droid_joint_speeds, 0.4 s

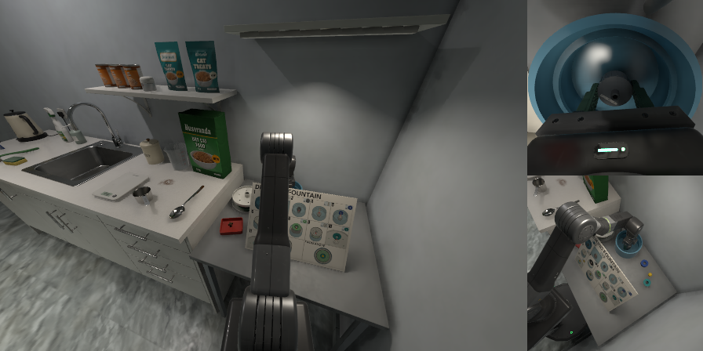R joints 2 63 55 0 61 84, 712 -86 40, 0 0 -100, 100 6 0, 56. Torso joints 460. Base. Camera -80 5 720, 82 4 -56, 5 -100 0

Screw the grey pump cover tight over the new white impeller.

[0.00, -0.01, 0.02, -0.01, -0.01, 1.73, 0.58, 0.000, 0.000, 0.000, 0.000]
